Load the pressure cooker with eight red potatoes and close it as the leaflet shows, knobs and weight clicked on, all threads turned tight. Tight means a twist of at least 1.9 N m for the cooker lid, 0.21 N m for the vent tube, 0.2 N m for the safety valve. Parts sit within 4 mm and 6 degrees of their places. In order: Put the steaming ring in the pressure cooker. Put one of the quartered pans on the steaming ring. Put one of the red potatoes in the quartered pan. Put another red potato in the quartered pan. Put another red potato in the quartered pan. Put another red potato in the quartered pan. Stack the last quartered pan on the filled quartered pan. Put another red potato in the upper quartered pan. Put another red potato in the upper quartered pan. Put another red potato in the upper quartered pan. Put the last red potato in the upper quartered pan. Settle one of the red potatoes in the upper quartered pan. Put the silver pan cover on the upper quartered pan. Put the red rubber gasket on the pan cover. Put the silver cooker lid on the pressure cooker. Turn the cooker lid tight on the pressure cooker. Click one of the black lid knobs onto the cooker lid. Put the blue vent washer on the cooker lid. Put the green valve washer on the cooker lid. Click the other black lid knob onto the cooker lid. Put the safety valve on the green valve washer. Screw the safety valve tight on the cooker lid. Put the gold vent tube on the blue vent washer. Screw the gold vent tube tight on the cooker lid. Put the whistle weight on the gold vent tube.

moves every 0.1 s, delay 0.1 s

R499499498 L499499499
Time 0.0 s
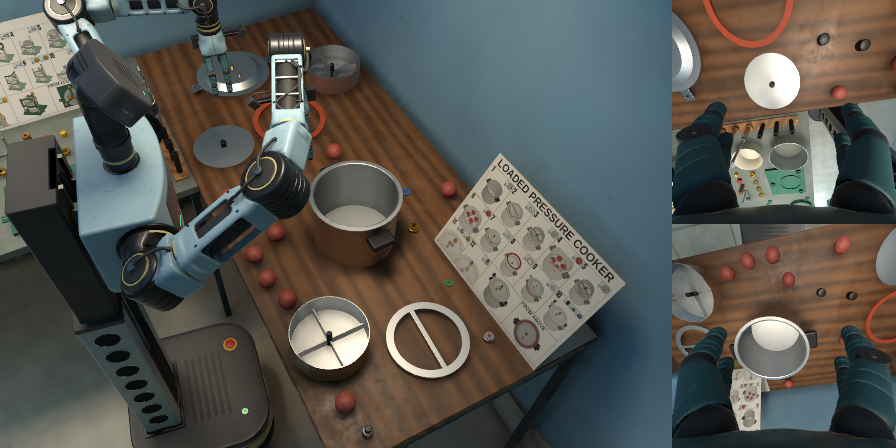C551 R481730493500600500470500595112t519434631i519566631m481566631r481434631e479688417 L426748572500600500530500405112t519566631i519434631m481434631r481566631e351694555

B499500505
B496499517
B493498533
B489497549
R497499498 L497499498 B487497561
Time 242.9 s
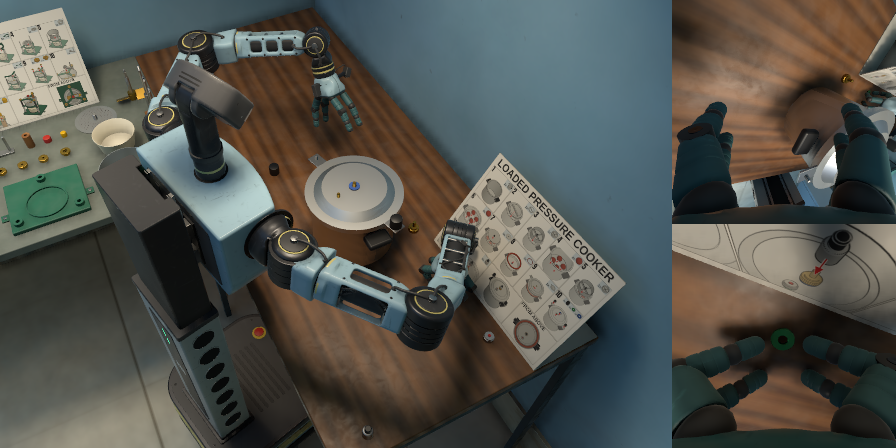C551 R573824452500600500573500432031t519476609i519524609m481524609r481476609e544744386 L505777557524590464569458441112t518566631i519434631m481434631r481566631e415734573

R499499500
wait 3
R499500499
R499501499
hold
R499502500
hold
R499502500
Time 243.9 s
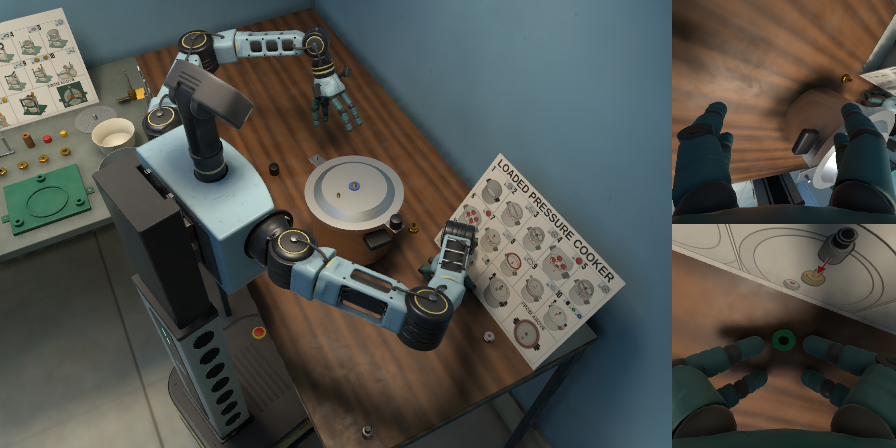C551 R573825452500600500573500432031t519476609i519524609m481524609r481476609e544744386 L505777557524590464569458441112t518566631i519434631m481434631r481566631e415734573

hold
R499502499
R499503499
R499499500
hold
Rt500499500
hold
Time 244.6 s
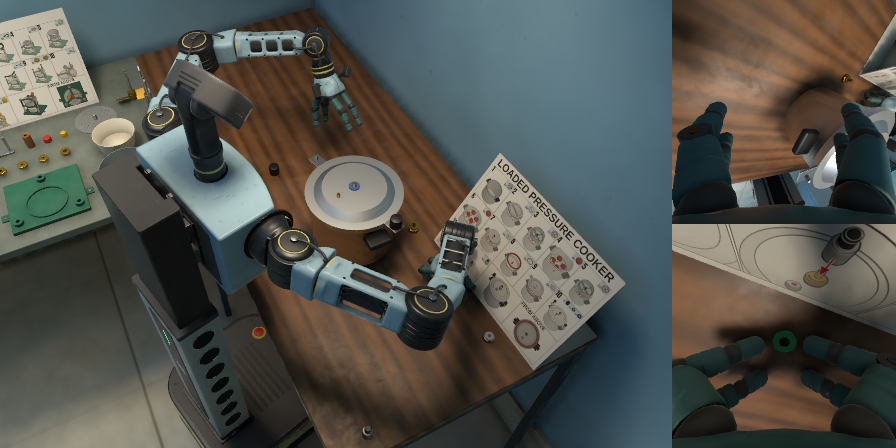C551 R573825452500600500573500432031t519476609i519524609m481524609r481476609e544744386 L505777557524590464569458441112t518566631i519434631m481434631r481566631e415734573

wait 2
R499500499t500505500i500495500m500495500r500505500
hold
Rt500505500i500495500m500495500r500505500
Rt500505500i500495500m500495500r500505500
Rt500505500i500495500m500495500r500505500
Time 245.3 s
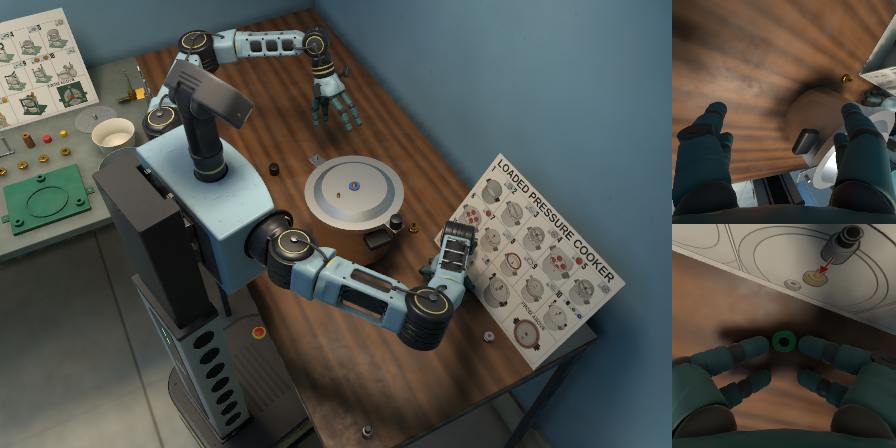C551 R573825452500600500573500432023t519480609i519520609m481520609r481480609e544744386 L505777557524590464569458441112t518566631i519434631m481434631r481566631e415734573

Rt500505500i500495500m500495500r500505500
Rt500505500i500495500m500495500r500505500
R499500500t500501500i500499500m500495500r500505500
Rt500499500m500495500r500505500
Ri500501500m500495500r500505500
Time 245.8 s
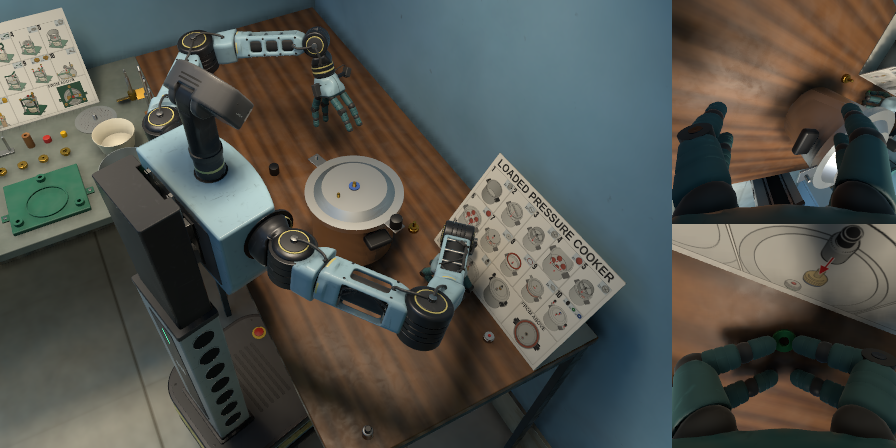C551 R573825452500600500573500432013t519486609i519515610m481513609r481487609e544744386 L505777557524590464569458441112t518566631i519434631m481434631r481566631e415734573

Rm500495500r500505500
R499501500m500495500r500505500
Rt500501500i500499500m500500499r500500499
Rt500502499i500496498m500498498r500502498
Rt500503498i500495497m500498497r500502497
Rm500497498r500503498
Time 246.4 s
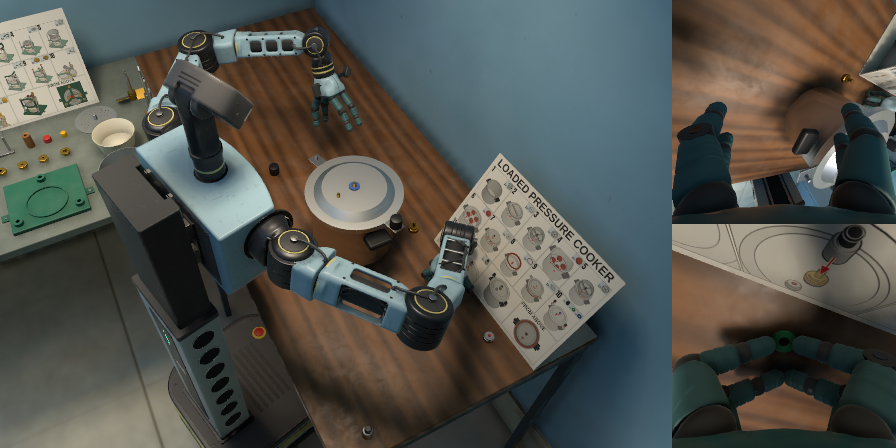C551 R573825452500600500573500432013t519485609i519515609m481507609r481493609e544744386 L505777557524590464569458441112t518566631i519434631m481434631r481566631e415734573

Ri500496499
R500501499i500497499
Rt500502499i500496498m500497498r500503498
Rt500503499i500495498m500496498r500504498
hold
Ri500494497m500495497r500505497
Rt500504498
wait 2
R499497499t500506497i500492495m500493495r500507495
R499492499i500491494m500492494r500507494
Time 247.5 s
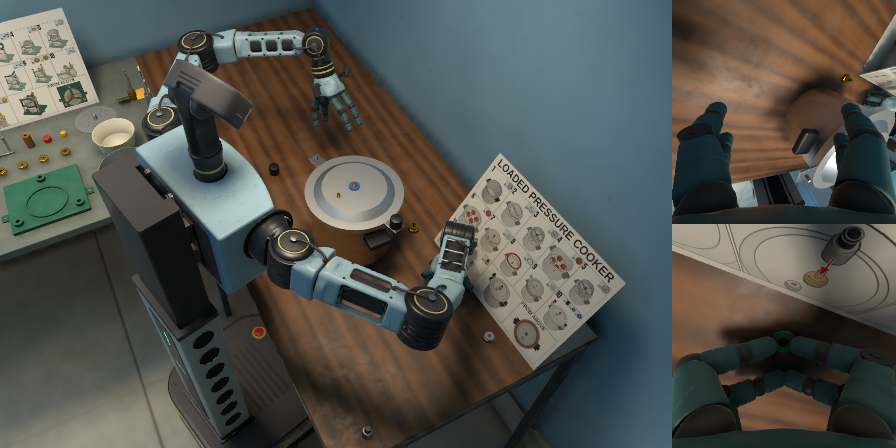C551 R573825452500600500573500432010t519487608i519513608m481506608r481494608e544744386 L505777557524590464569458441112t518566631i519434631m481434631r481566631e415734573

R499487499i500490494r500508494
R499483500t500507496i500489493m500491493r500509493
R498477501i500489492
R497470501t500508494i500488491m500490492r500510492
R495464501
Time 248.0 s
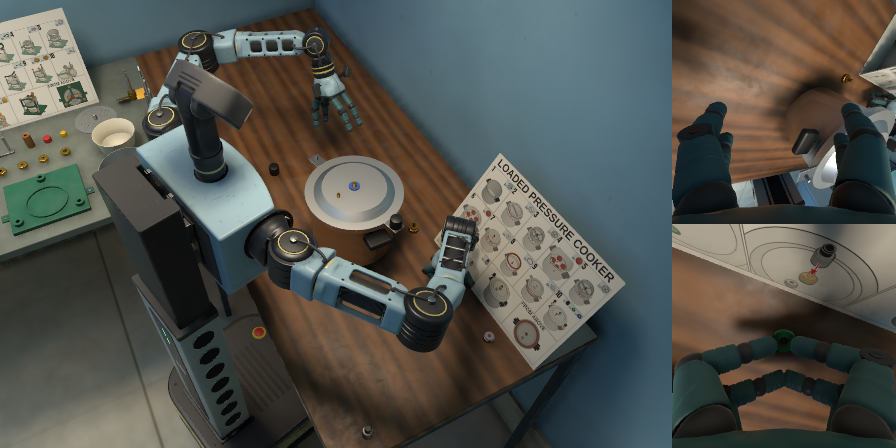C551 R573819452500600500573500432010t519487608i519513608m481505608r481495607e544743385 L505777557524590464569458441112t518566631i519434631m481434631r481566631e415734573

R493459502500499500500t500509494i500487490m500489491r500511491
R492457503
R491456503500498500500t500509493i500486489m500488490r500512490
R490456504499498501500
R490455504499498501500t500510493i500484488m500487489
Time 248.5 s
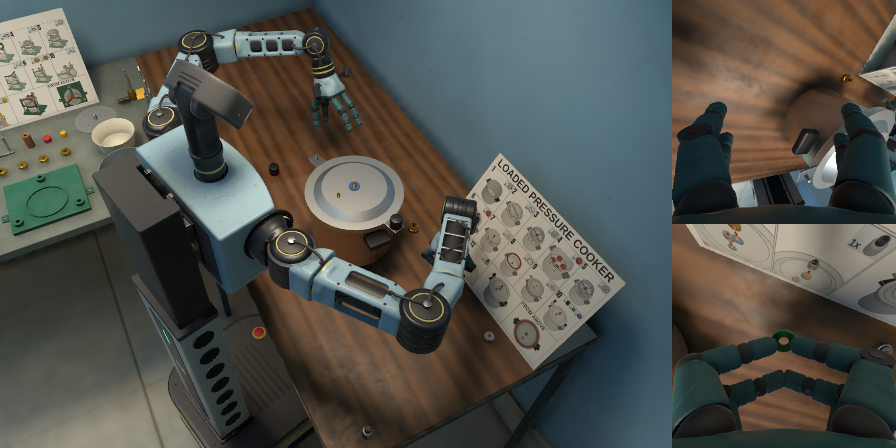C551 R570802453501600501574500433010t519487608i519513609m481505607r481495607e543740382 L505777557524590464569458441112t518566631i519434631m481434631r481566631e415734573

R490455504499498501500i500484487r500513489
R490455504500498500500
R488456505500497500500t500511492i500483485m500486488r500514488
R485456506500497500500e503487508
R479457508499496501500t500512491i500482484m500485486r500515486
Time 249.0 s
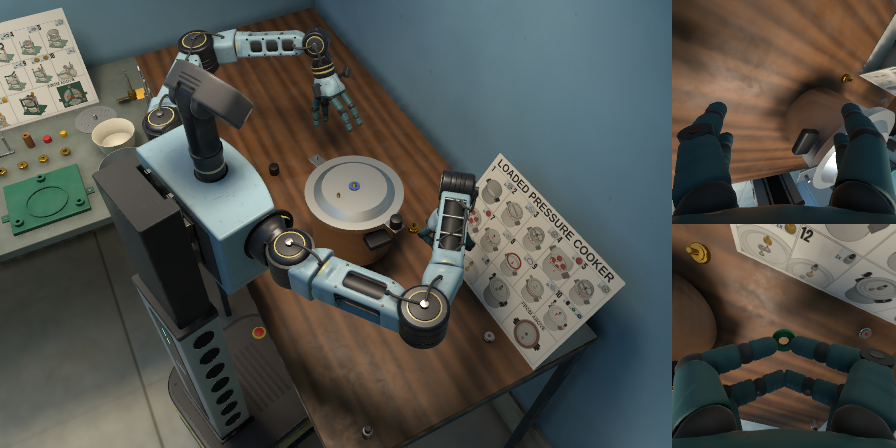C551 R566784455501600500577500436010t519487608i519513609m481505607r481495607e543737382 L505777557524590464569458441112t518566631i519434631m481434631r481566631e415734573

R471458511499494501500
R458467517500491501500i500481482m500485485
R447475522500489500500t500513490m500484485r500516485
R439485525500487500500
R435490526500486500500i500480481m500483484r500517484
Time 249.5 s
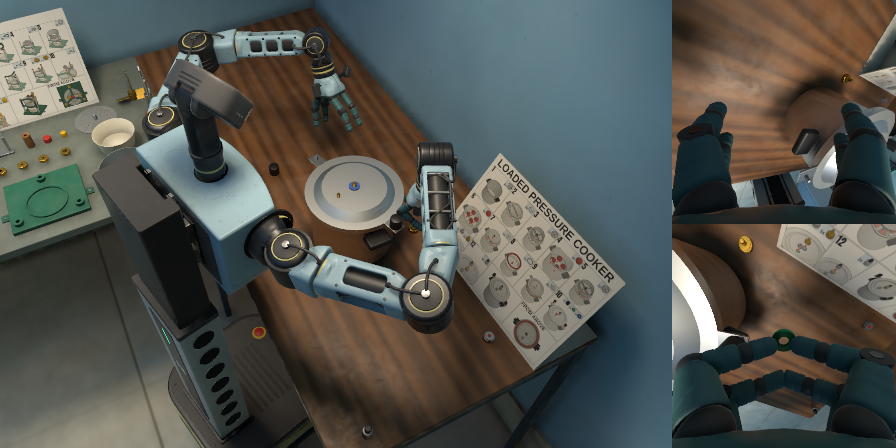C551 R552770462501600500583499444009t519487608i519513609m481505607r481495607e545732386 L505777557524590464569458441112t518566631i519434631m481434631r481566631e415734573

R434494527500486501500e510488534
R433496527500486501500e509485540
R433497527500486502500
R434498527500486501500
R439498524500487501500
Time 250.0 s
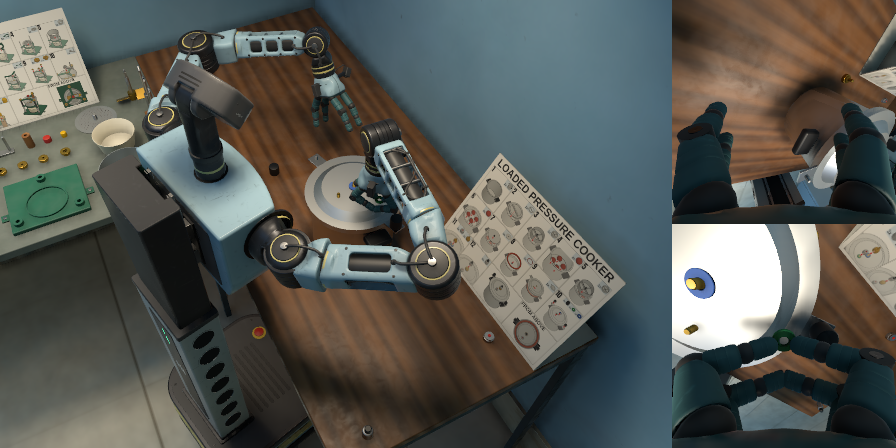C551 R525767473501600500592499462009t519487608i519513609m481505607r481495607e549727400 L505777557524590464569458441112t518566631i519434631m481434631r481566631e415734573

R446499522500489501500
R456500517500491502500
R466502513500493502500
R478502508i500479480
R489502503501498501500
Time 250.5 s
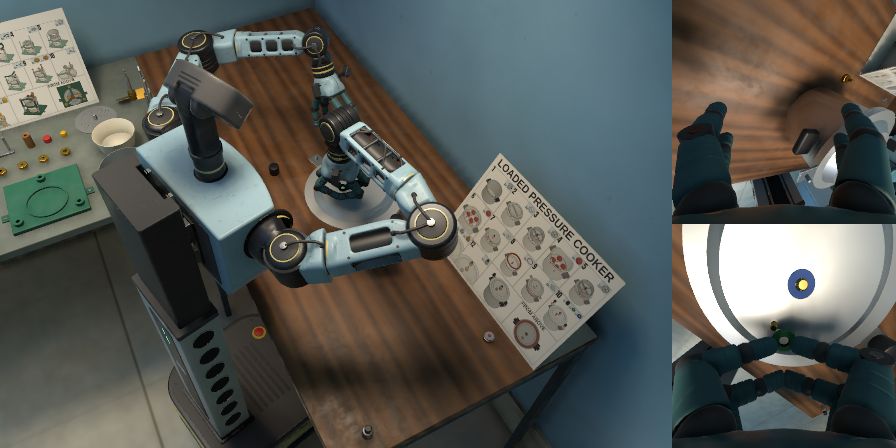C551 R506767481501600499597499476009t519487608i519513609m481505607r481495607e549722419 L505777557524590464569458441112t518566631i519434631m481434631r481566631e415734573

hold
R499500499
hold
hold
R500508499
R500516499499500499500
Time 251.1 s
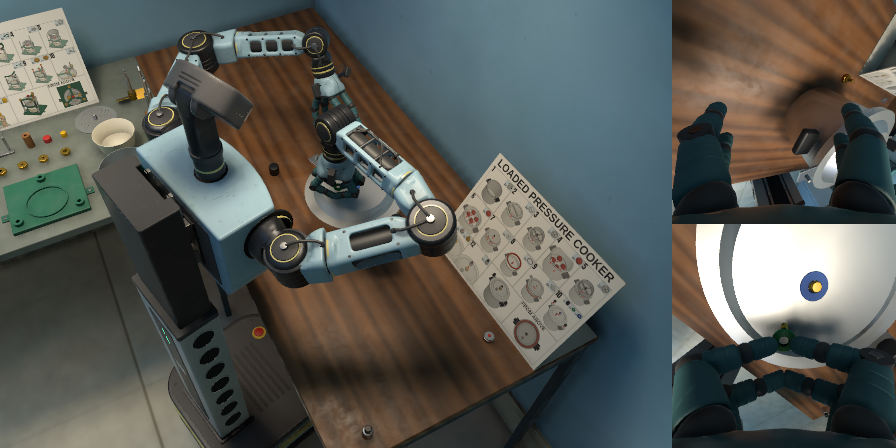C551 R504767482500600500597500476010t519487608i519513609m481505607r481495607e549722421 L505777557524590464569458441112t518566631i519434631m481434631r481566631e415734573

R500520499
R499518499
R499514499
R499511499
R500507499
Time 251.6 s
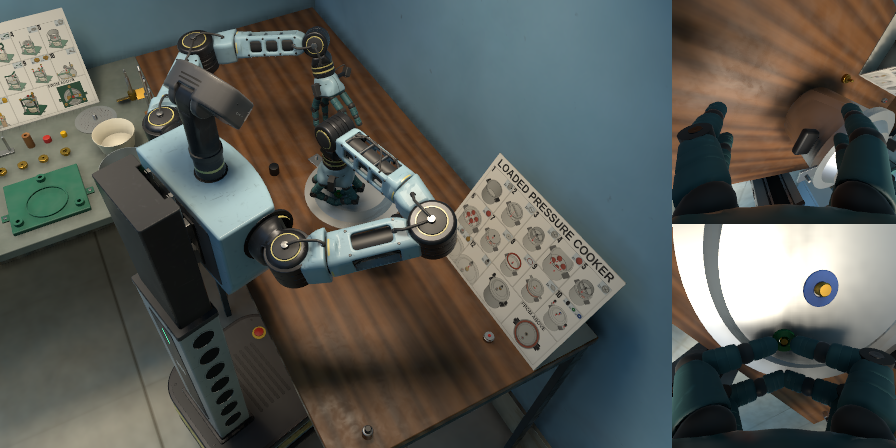C551 R505774482501600499597499476010t519487608i519513609m481505607r481495607e550725422 L505777557524590464569458441112t518566631i519434631m481434631r481566631e415734573

hold
hold
R499500499i500479478m500483483
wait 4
R500500498
hold
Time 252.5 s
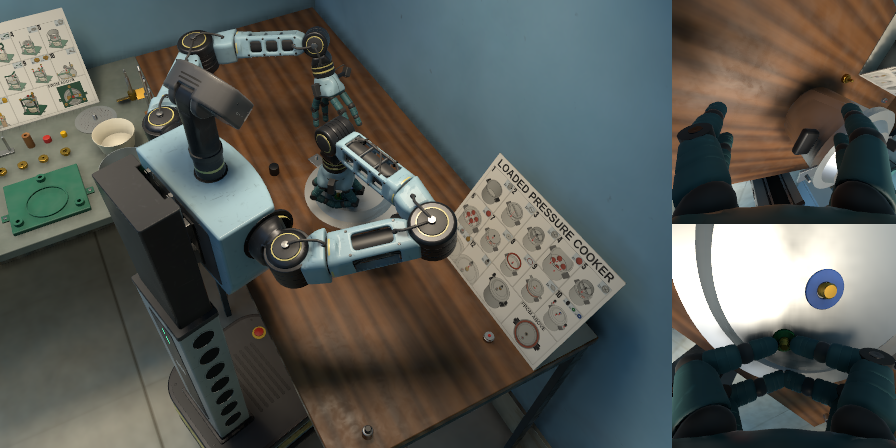C551 R505776482501600499597499476010t519487608i519513609m481505607r481495607e550726422 L505777557524590464569458441112t518566631i519434631m481434631r481566631e415734573

hold
hold
Rt500510493i500483484m500487488r500513488 L485507496503500502500t500494500i500506500m500506500r500495500
R499499499t500504498i500493495m500495496r500505496 L468516493507500505500t500488500i500512500m500512500r500488500
Rt500499500i500501500m500501500r500499500 L448527490512500508500m500512500
R499498499t500497500i500504500m500503500r500497500 L436533487514501510500t500490499i500511499m500511499r500490499
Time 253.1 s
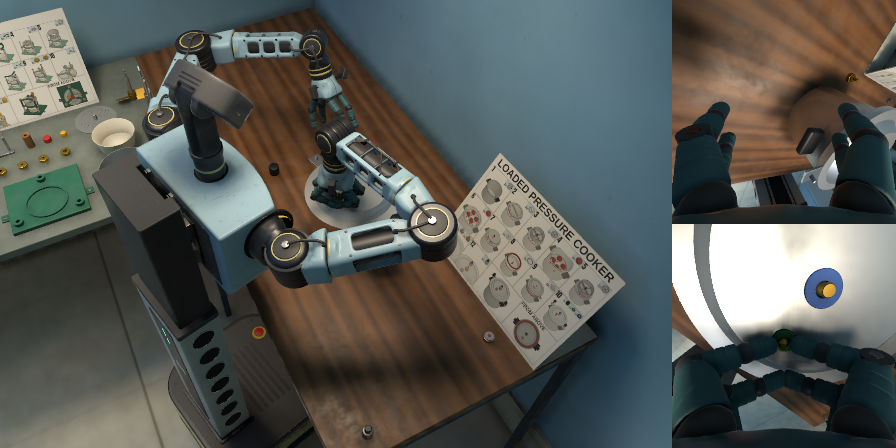C551 R505776482501600499597499477010t519487608i519513609m481505607r481495607e550726421 L501779556522591466569461440105t518560632i519439632m481439631r481561632e412734574

Rt500494500i500506500m500505500r500495500 L429537486516501511500t500490499i500511499m500511499r500490499
R500497499t500489501i500511501m500516501r500484501 L426539485516501511500t500489500i500511500m500512500r500490500
R500487499t500492500i500508500m500516501r500484501 L426540485516501512500t500488500i500512500m500513500r500489500
R502477499t500495500e497486498 L429540485515501511500t500488500i500513500m500513500r500488500
R513476500e499490492 L442537488513500510500t500488500i500512500m500512500r500489500
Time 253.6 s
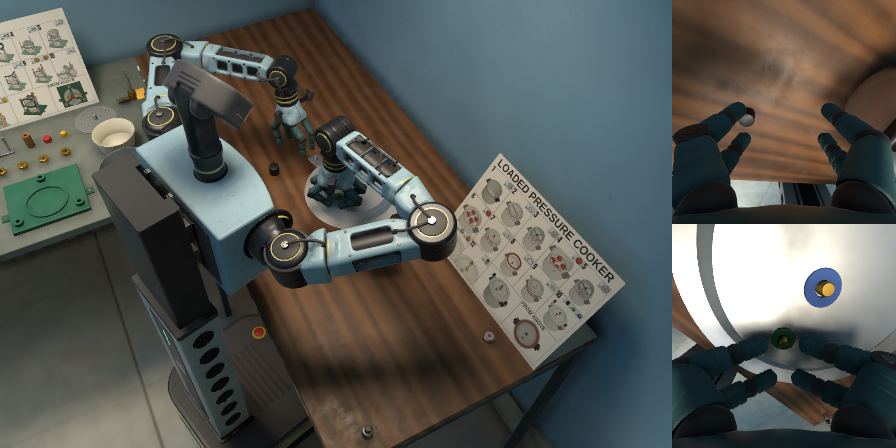C551 R505775482501600499597499476028t519478609i519522609m481518609r481482609e550725421 L473794552509599487573484433072t518543631i519456631m481456631r481545631e393737573

R525483501501500500500i500501500e500496485 L457532490509500507500t500488500i500512500m500512500r500489500
R532492501501500501500 L475521494505500505500t500495500i500505500m500505500r500489500
R531497501 L489511496t500495500i500505500m500505500r500495500
R521499500 Li500504500m500503500r500495500
Lt500493498i500509498m500509498r500492498
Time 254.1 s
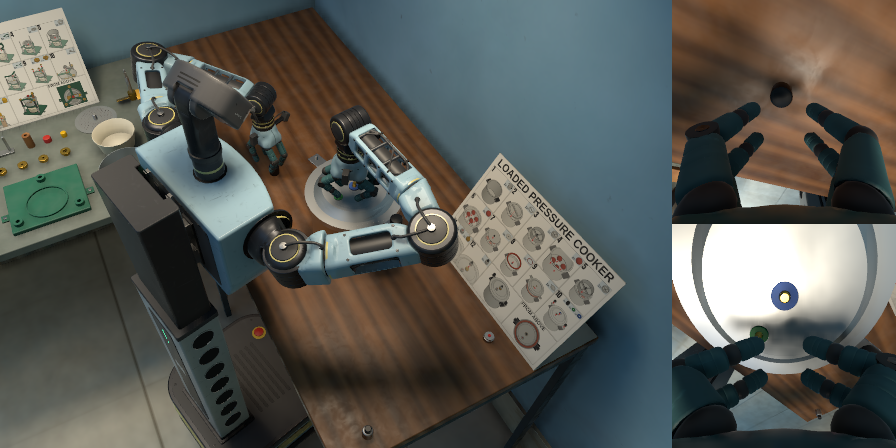C551 R514768482500600500597500477031t519476609i519524609m481524609r481476609e550724416 L456806549500600500573500432045t518530631i519469631m481469631r481530631e383740570

Lt500499500i500502500m500502500r500497500
hold
Li500498501
Lr500501500
hold
L499501500
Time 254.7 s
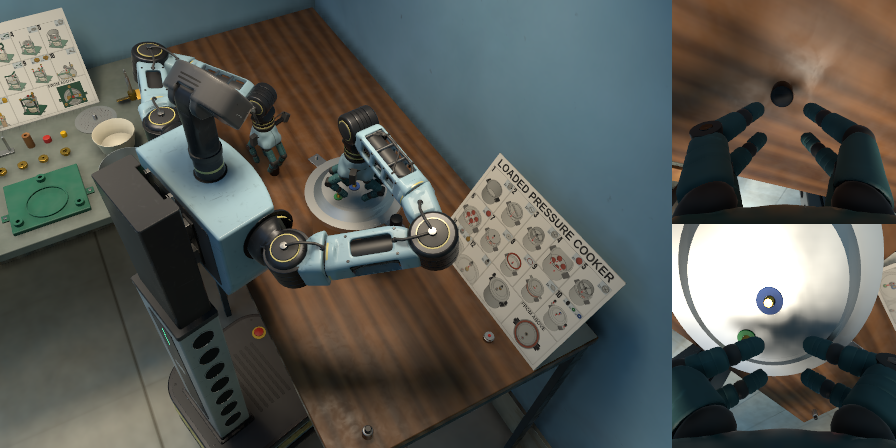C551 R516768483500600500597500477031t519476609i519524609m481524609r481476609e550724415 L456806549500600500573500432039t518527631i519472631m481473631r481527631e383740570

L499508500
L499521501
L499529501
L499530501e507504502
L499522500
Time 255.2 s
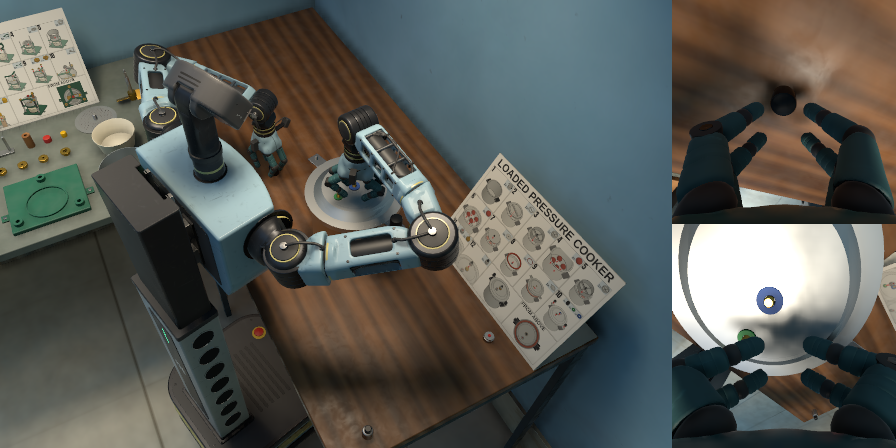C551 R516768483500600500597500477031t519476609i519524609m481524609r481476609e550724415 L456813550499600500573500432039t518527631i519472631m481473631r481527631e384741570

hold
L499504499
hold
L500500499
hold
Lt500494500i500506500m500506500r500494500
Lt500488500i500512500m500512500r500488500
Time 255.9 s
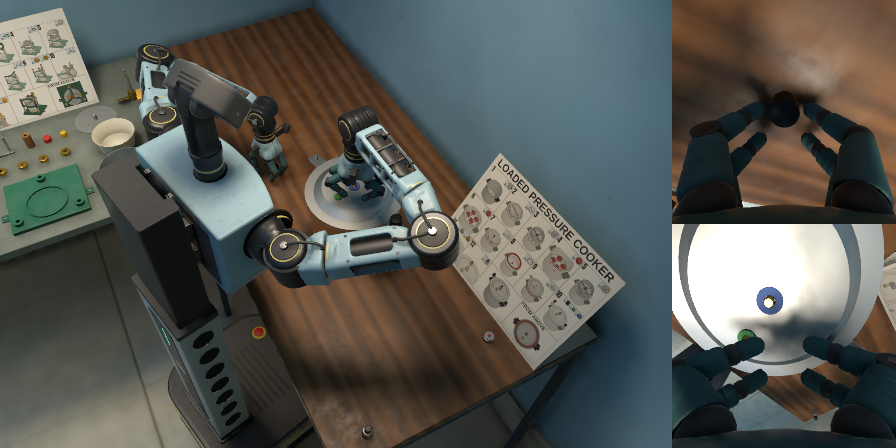C551 R516768483500600500597500477031t519476609i519524609m481524609r481476609e550724415 L456818550500600500573500432039t518527631i519472631m481473631r481527631e385742571

Lt500488500i500512500r500488500
Lt500497499i500505499m500504499r500496499
Lt500488494i500521491m500517492r500483492
Lt500477488i500537479m500530482r500470482
L500497499t500471484i500542472m500535476r500465476
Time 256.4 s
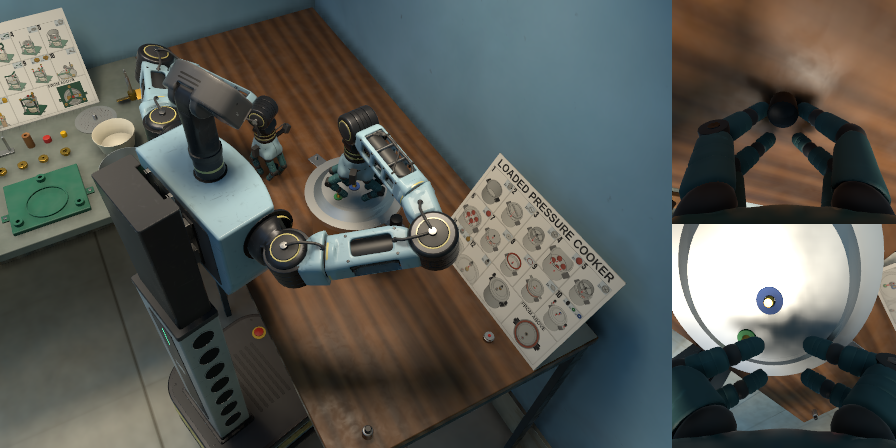C551 R516768482500600500597500477031t519476609i519524609m481524609r481476609e550724415 L456818550500600500573500432025t518520631i519479632m481485630r481515630e385742571

L501485498501501500500t500472485i500541473m500524483r500476483
L504471495501502500500t500471485i500543472m500525483r500475483
L509459491500505500500
L514452487500507500500
L518449483500509500500
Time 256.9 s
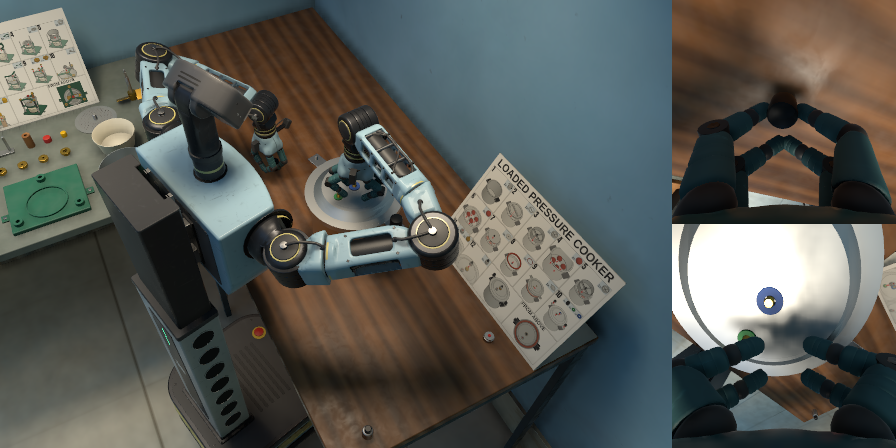C551 R516768483500600500597500477031t519476609i519524609m481524609r481476609e550724415 L457810549500600501572500431022t518518630i519480631m481495625r481505625e385740571

L520447480500510501500
L522447479500510501500
L522447479500511501500
L522447479499511500500e533475502
L523447478499512500500
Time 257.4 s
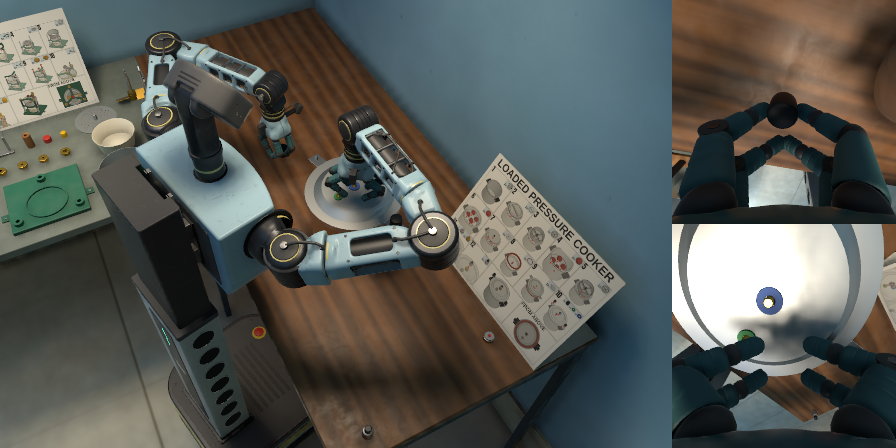C551 R516768483500600500597500477031t519476609i519524609m481524609r481476609e550724415 L465789541499600501562501422022t518518630i519480631m481495625r481505625e396734573

L526448475499513500500
L531450471500515500500
L536461467500517500500
L539473464500518500500
L536487466499517500500
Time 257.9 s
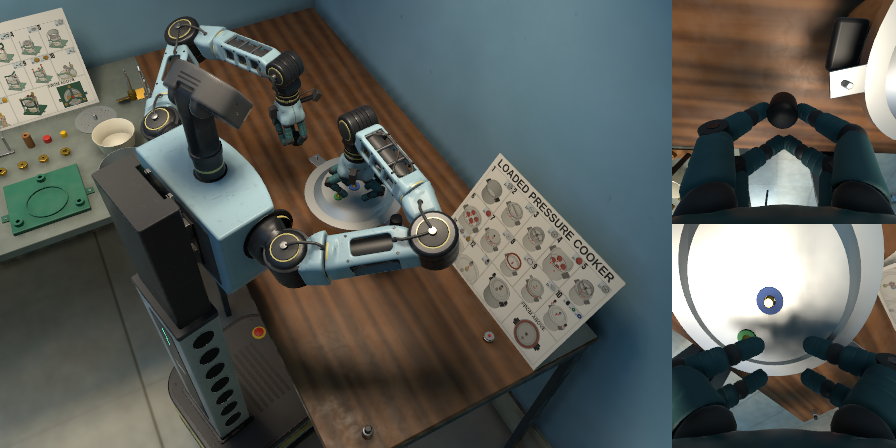C551 R516768483500600500597500477031t519476609i519524609m481524609r481476609e550724415 L476768531499600501546501411022t518518630i519480631m481495625r481505625e413723572

L529496472499514500500
L517500482499509500500
L508501491
Lt500474488i500541474m500522485r500477485
Lt500480492i500534482m500515492r500485491
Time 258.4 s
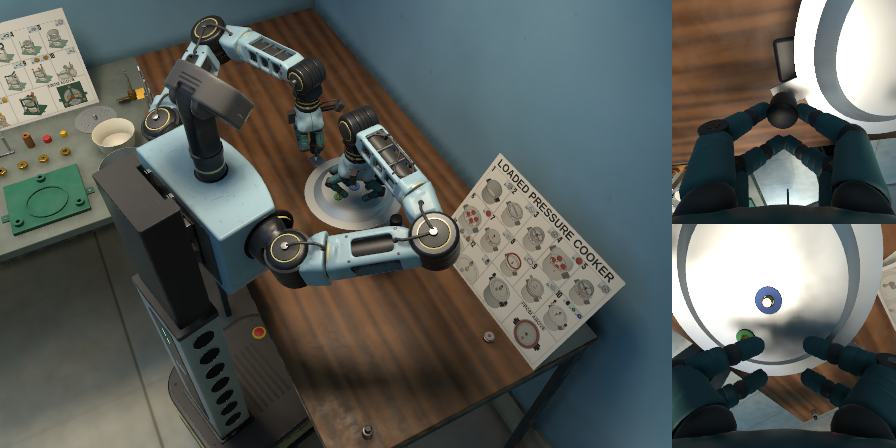C551 R516768482500600500597500477031t519476609i519524609m481524609r481476609e550724415 L487766521498600500529501404022t518518630i519480631m481495625r481505625e428720568

Lt500486496i500526489m500507497r500493497
Lt500487496i500524490m500505498r500495498
L499503499501500500500
L499508499503500500500t500485495i500523490r500494497
L499512498503500501500
